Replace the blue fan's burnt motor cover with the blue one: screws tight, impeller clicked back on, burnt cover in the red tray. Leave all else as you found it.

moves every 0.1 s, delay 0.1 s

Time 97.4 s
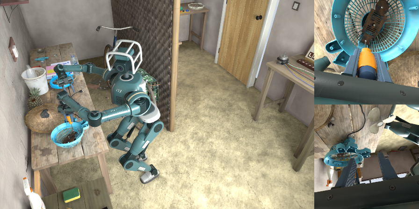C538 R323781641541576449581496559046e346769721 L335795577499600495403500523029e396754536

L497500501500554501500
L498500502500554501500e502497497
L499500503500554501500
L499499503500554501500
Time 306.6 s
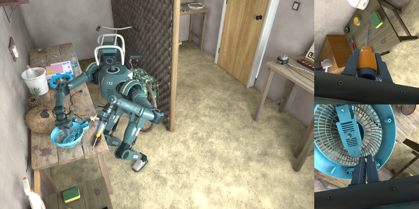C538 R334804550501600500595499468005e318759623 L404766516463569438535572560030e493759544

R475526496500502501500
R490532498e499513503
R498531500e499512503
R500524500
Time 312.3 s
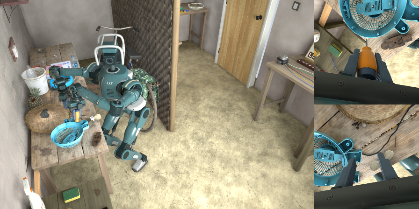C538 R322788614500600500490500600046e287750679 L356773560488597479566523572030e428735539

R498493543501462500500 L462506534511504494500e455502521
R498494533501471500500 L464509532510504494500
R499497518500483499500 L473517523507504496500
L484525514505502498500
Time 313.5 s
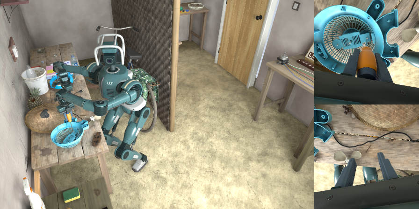C538 R321785634500600500435500576046e288752698 L335792579500600499573500569030e404744549

R500500500500500500496 L501486500
L501471500
R500500500500500501496 L505459496498500501500e505476503
L512456490496499502500e515467500
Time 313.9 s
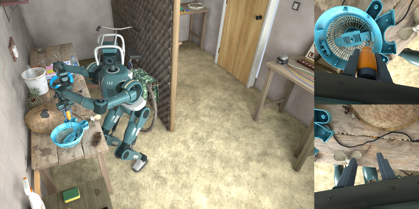C538 R321785634500600500435500576039e288752698 L335784578500600499573500569030e404741550

R500500500500500500496 L525466479493498504500e531468491
R501500499500501500500 L536482470491497505500e544480482
R503502490500509500496 L541493464490496506500e550491478
R506505479500519500500 L542495464489496507500e552496480
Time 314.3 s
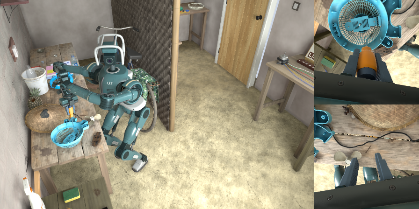C538 R322785633500600500436500577031e288752697 L347772568493599488570513570030e416729546

R509509466500531500496 L542496464488496507500e553499484
R512512456500540500500 L542496464489495507500e554503487
R513513451500545500496 L542495464489496507500e556504491
R514513450500546500500 L542495464489496508500e557508494
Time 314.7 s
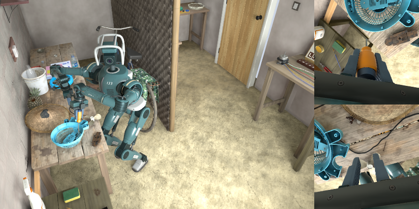C538 R325789618500600500480499598024e287751683 L365770552483594471563533571030e439729538

R514513451499546500496 L542495464489496508500e558511498
R514513451499546500500 L542495464489496508500e558514502
R514513450499546500497 L542495465489496508500e557522505
R513514451499545500500 L542494465489496508500e557524510
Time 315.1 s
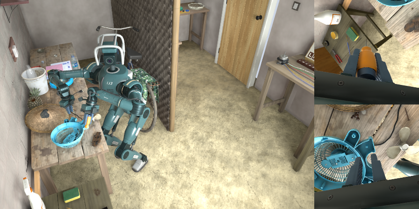C538 R331795596500600501546499589016e290750661 L383768537473585455553552567030e464734537

R512519455499542500500 L543494464489497508500
R510525461499537500500 L542494465490497508500
R507533475500523499500 L536495471492497507500
R503538490500510499500 L527496478493498506500
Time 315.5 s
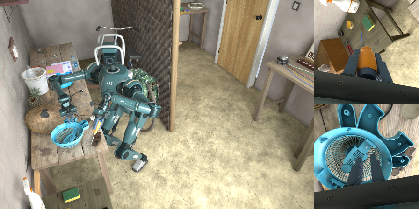C538 R336804578500600500587500549016e298753644 L400766521466574442543567560030e488745543

R500536498 L515497488
R500530500 L505499496499499501500
R499522500e499507502
R499514500
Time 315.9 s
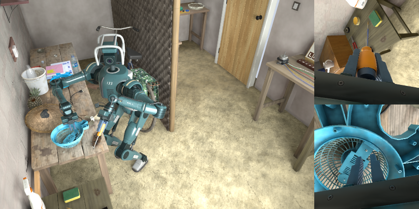C538 R336819577500600501589499545016e299761642 L406765517464570438539572558030e498749548

R500506500
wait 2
R500500500
R500501500
R500503500
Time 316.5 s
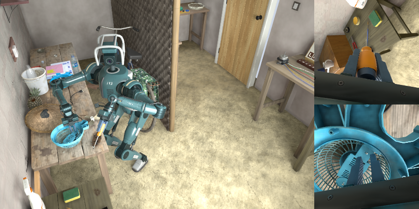C538 R336821577500600500589500546016e299762642 L406765517464570438539571558030e497750548

R500506500
R500508499
R500509499
R500507500
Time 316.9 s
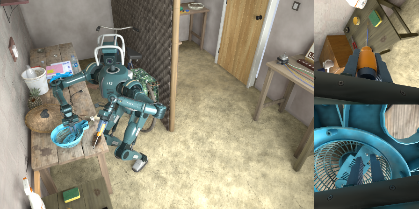C538 R336823577500600500589499546016e299763642 L406765517464570438539571558030e497750548

R500506500
R499504500
R500503500
R500502500
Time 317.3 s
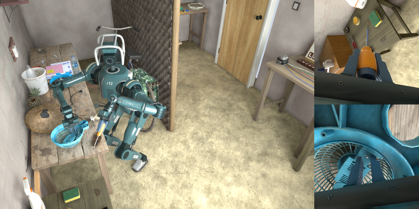C538 R336826577500600500589499546016e300764642 L406765517464570438539571558030e497750548

hold
hold
hold
R500500500500500500497
hold
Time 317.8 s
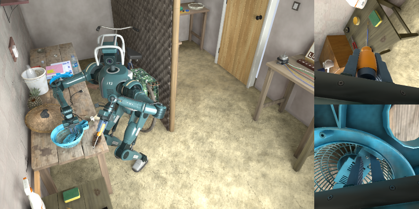C538 R336827577500600500589500546016e300765642 L406765517464570438539571558030e497750548

hold
R500499500500500500497
hold
R500500500500500500497
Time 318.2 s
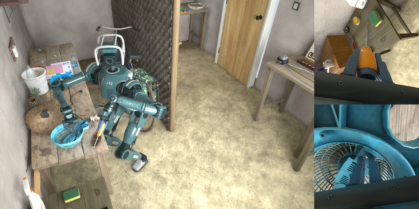C538 R336826577500600500589500546010e300765642 L406765517464570438539571558030e497750548

hold
hold
hold
R500500500500500500497
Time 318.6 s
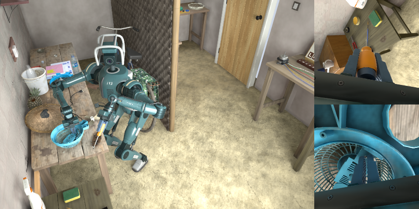C538 R336826577500600500589500546005e300765642 L406765517464570438539571558030e497750548

hold
hold
R500500500500500500506
R500499500
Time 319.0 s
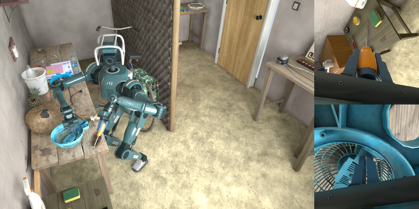C538 R336826577500600500589500546004e300765642 L406765517464570438539571558030e497750548

R500498500
R500497500
R500497500
R500497500
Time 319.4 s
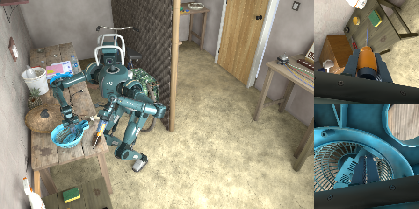C538 R336826577500600500589499546005e300764642 L406765517464570438539571558030e497750548

R500496500
R500495500
R500495499
R500496499
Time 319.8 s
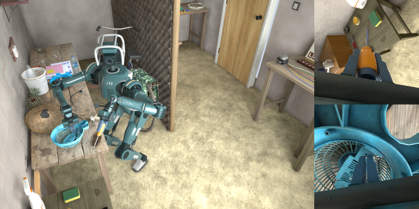C538 R336824577500600500589499546005e299763642 L406765517464570438539571558030e497750548

hold
hold
hold
R501501500502500501500
R501501500504500501500
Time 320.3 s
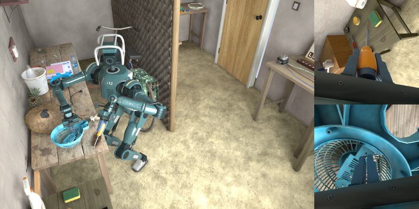C538 R336823577500600500589499546005e300763642 L406765517464570438539571558030e497750548

R501501500506500501500
R500502500506500501500
R500501499
R500500500501500501500
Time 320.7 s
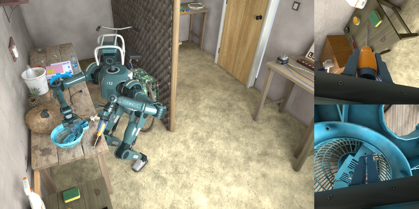C538 R336824577499600508589497545005e302763639 L406765517464570438539571558030e497750548

R501500500
hold
hold
R499501500
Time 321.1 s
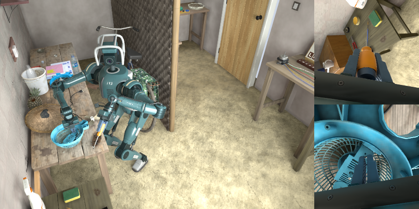C538 R336824576498600509589498545005e303763638 L406765517464570438539571558030e497750548

R499502501
R499503501
R500503500
hold
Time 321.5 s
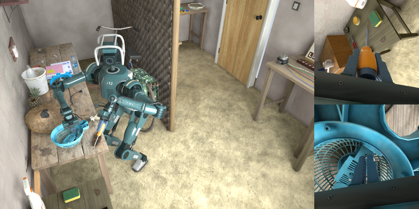C538 R336825577498600509589498545005e302763638 L406765517464570438539571558030e497750548

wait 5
R500501500
R500502500
R500502500
R500502500
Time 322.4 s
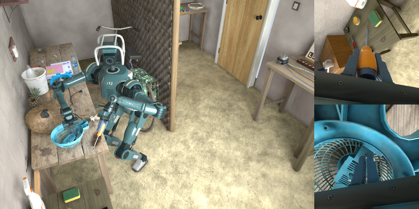C538 R336825577498600509589498545005e302764638 L406765517464570438539571558030e497750548

hold
R500502500
R500500500
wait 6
R500499500
R500498500
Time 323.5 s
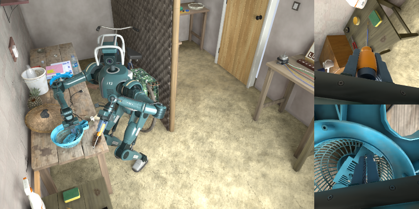C538 R336826577498600509589498545005e303764638 L406765517464570438539571558030e497750548

hold
hold
hold
R500501501
hold
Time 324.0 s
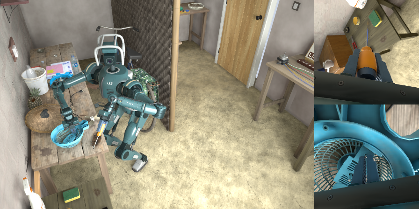C538 R336825577498600509589498545005e303764638 L406765517464570438539571558030e497750548

R500502500
hold
R500502500
R500500500
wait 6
R500499500
R500498500
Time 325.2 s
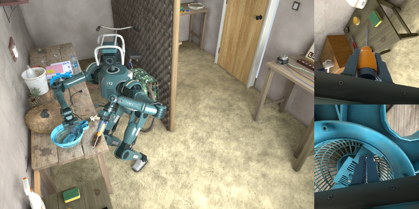C538 R336826577498600509589498545005e302764638 L406765517464570438539571558030e497750548

hold
R500499500
hold
R500500500
R500501500
R500502500
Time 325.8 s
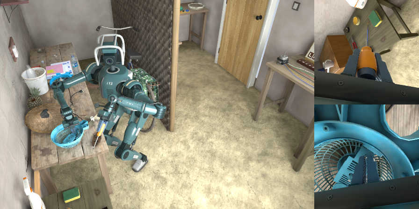C538 R336825577498600509589498545005e302764638 L406765517464570438539571558030e497750548

R500502500
R500502500
R500502500
R500500500
hold
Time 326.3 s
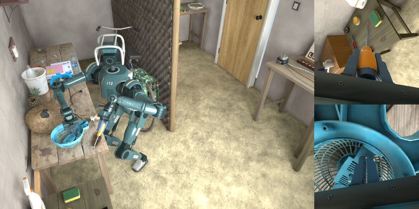C538 R336826577498600509589498545005e302764638 L406765517464570438539571558030e497750548

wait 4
R500498500
R500495500500501500500
R499494500502508500500
R499495499505516500500
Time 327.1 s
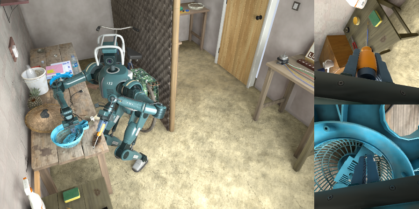C538 R336824577498600509590498544005e302764638 L406765517464570438539571558030e497750548

R499497499508522501500
R498498499509526502500
R498499499510527502500
R498500499510527503500
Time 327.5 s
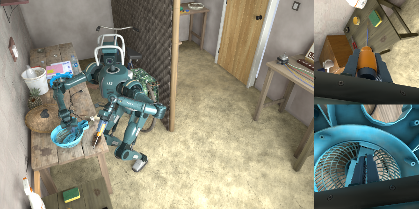C538 R335823576503597523600496505005e306764634 L406765517464570438539571558030e497750548

R499500499508523503500
R500499500507517503500
R499499500504509502500
hold
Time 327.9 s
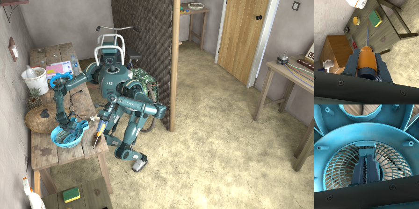C538 R335823576506595531598500480005e309765631 L406765517464570438539571558030e497750548

hold
hold
R500503501500500500500
R501505502501500500500
R501507501e501501500
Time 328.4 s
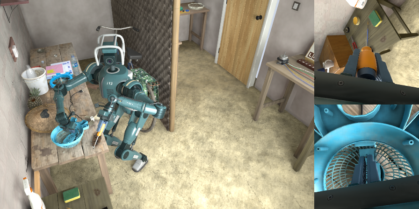C538 R335824576506595531598501479005e309765630 L406765517464570438539571558030e497750548

R501506500e501499499
R500503500
hold
hold
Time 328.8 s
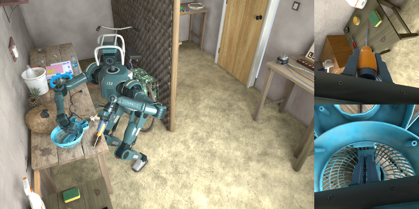C538 R335825576506595532598501479005e310765630 L406765517464570438539571558030e497750548

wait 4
R500501500
hold
R500502500
hold
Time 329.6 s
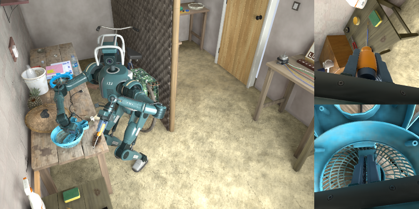C538 R335826576506595532598501479005e309765630 L406765517464570438539571558030e497750548

R500502500
hold
R500500500
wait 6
R500499500
hold
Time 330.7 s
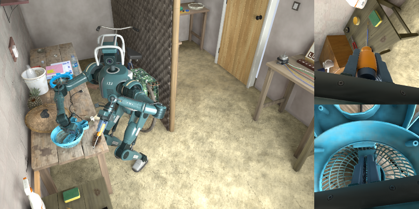C538 R335826576506595532598501479005e310765630 L406765517464570438539571558030e497750548

R500498500
hold
hold
hold
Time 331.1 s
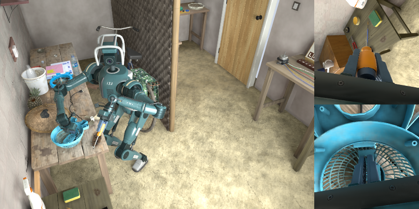C538 R335825576506595532598501479005e309765630 L406765517464570438539571558030e497750548

R500501500
R500502500
R500502500
R500502500
hold
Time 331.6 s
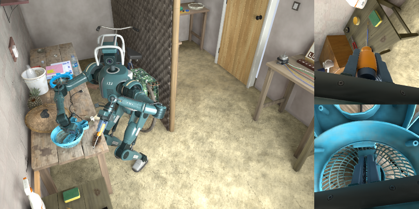C538 R335826576506595532598501479005e310765630 L406765517464570438539571558030e497750548

R500500500
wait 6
R500499500499500500500
hold
R500498499
hold
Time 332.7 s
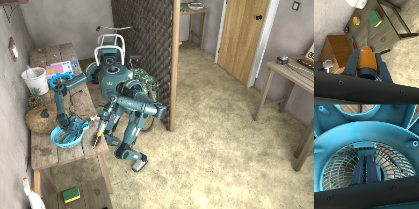C538 R335826577506595531598501479005e309765631 L406765517464570438539571558030e497750548

hold
R500501500
hold
R500502500
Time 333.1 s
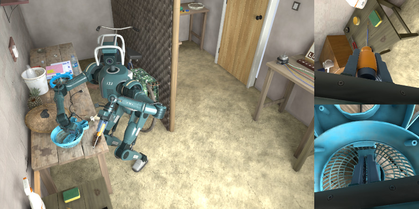C538 R335826576506595531598501479005e309765630 L406765517464570438539571558030e497750548

hold
R500502500
hold
R500501500
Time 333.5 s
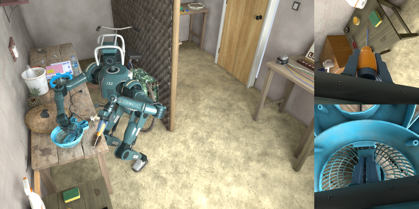C538 R335826576506595531598501479005e309766630 L406765517464570438539571558030e497750548

R500501500
R500502500
R500502500
R500501500500500500506
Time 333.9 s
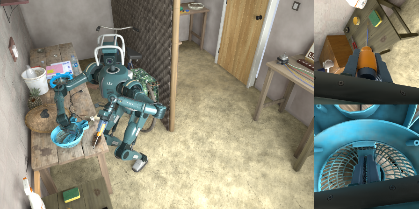C538 R335827576506595531598501479005e309766630 L406765517464570438539571558030e497750548

R500500500
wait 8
R499499500
R499500500
hold
R500501500
R500501500
R500500500
hold
hold
hold
hold
hold
hold
hold
R500499500
hold
R500500500
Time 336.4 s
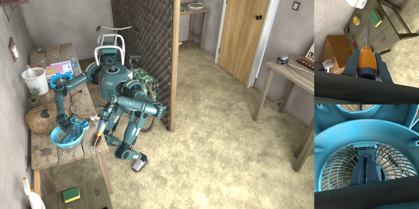C538 R335827576506595531598501479005e309766630 L406765517464570438539571558030e497750548

hold
R500501500
R501502500
hold
R500500500
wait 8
R499499500
hold
R499500500
R500500500
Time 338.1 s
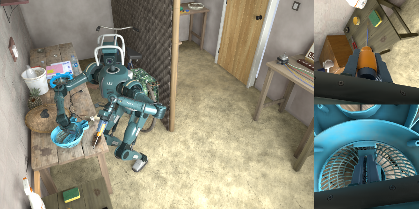C538 R335827576506595531598501479005e309766630 L406765517464570438539571558030e497750548

hold
hold
hold
hold
hold
R499500500
hold
R500500500
hold
hold
hold
R500501501
R500502501
R500502500
R500500500
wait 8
R500499499
hold
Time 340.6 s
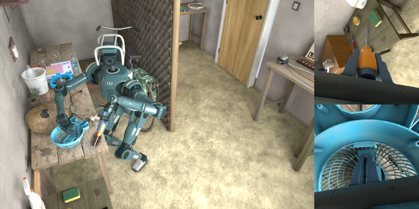C538 R335827576506595531598501479005e309766630 L406765517464570438539571558030e497750548

R500500499
R500501499
R500500500
hold
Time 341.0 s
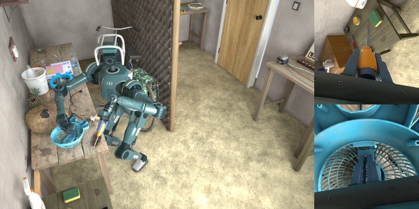C538 R335827576506595531598501479005e310766630 L406765517464570438539571558030e497750548

hold
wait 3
R500500500500500500510
R500500500500500500509
hold
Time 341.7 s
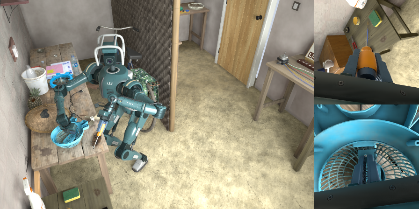C538 R335827576506595531598501479014e310766630 L406765517464570438539571558030e497750548

hold
hold
hold
R500489500
R500477500
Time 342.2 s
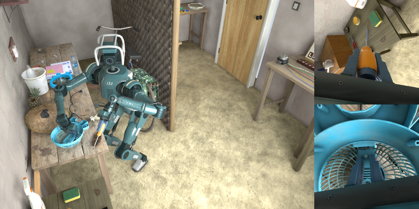C538 R335825576506595531598501479014e309765630 L406765517464570438539571558030e497750548

R500465500
R500460500500499500532e498475500
R499456502500497500500e498467502
R498457507499493498500e495464507 L498500502
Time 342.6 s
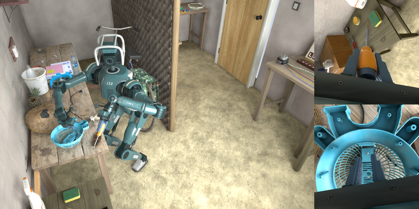C538 R335811576506595531598501480023e309759630 L406765517464570438539571558030e497750548

R496467518496480494500e486467519 L485503513504501497500
R493478528494467491500e478478530 L470505525508502493500
R490486534493460489500e475492534 L461505532509503491500
R491490535493458489500e476500535 L459506533510503491500
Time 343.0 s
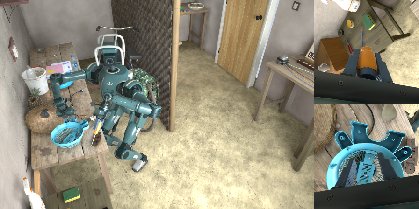C538 R333798585504596526598491516046e303746638 L397766524467576444545564562030e489746543

R492491535493458491500e478501537 L460507534510503492500
R491491534494458492500 L460507534510503492500
R491491534494457493500 L460506535511503492500
R491491534494457493500 L459506535511504492500
